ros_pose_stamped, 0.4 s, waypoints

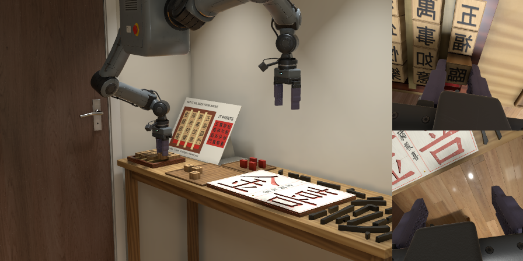R 325 -399 382, 0 0 -100, 0 -100 0, 94. L 179 430 57, 0 0 -100, 25 -97 0, 33. Base. Camera -797 -2146 692, 40 90 -19, 91 -41 -2
right_pose: {position: {x: 0.3246, y: -0.3987, z: 0.3817}, orientation: {x: 1.000, y: 0.000, z: 0.000, w: 0.000}}
right_gripper: {position: 0.0940}
left_pose: {position: {x: 0.1793, y: 0.4303, z: 0.0570}, orientation: {x: 0.992, y: 0.126, z: -0.001, w: 0.002}}
left_gripper: {position: 0.0329}
base: {forward: 0.0000, left: 0.0000, turn_left: 0.000}

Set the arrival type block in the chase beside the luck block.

right_pose: {position: {x: 0.3246, y: -0.3986, z: 0.3817}, orientation: {x: 1.000, y: 0.000, z: 0.000, w: 0.000}}
left_pose: {position: {x: 0.1826, y: 0.4312, z: 0.0457}, orientation: {x: 0.992, y: 0.126, z: -0.001, w: 0.002}}
left_gripper: {position: 0.0003}
